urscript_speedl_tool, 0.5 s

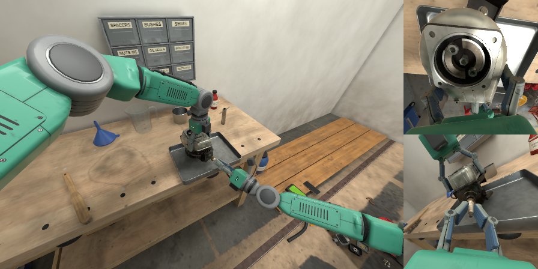R 71 481 391, -71 1 71, 53 67 52, 12. L -8 445 470, 0 100 0, 71 0 71, 102. Base. Head 0 40. Camera 1430, 0 64 77, 100 0 0

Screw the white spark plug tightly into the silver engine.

speedl(in_tool([-0.001, 0.001, 0.000, 0.00, 0.00, 0.00]), a=5) # right
rq_move(203) # right
speedl(in_tool([0.000, 0.000, 0.000, 0.00, 0.00, 0.00]), a=5) # left
rq_move(54) # left
set_base([0.000, 0.000, 0.000])
set_head([0.00, 0.00])
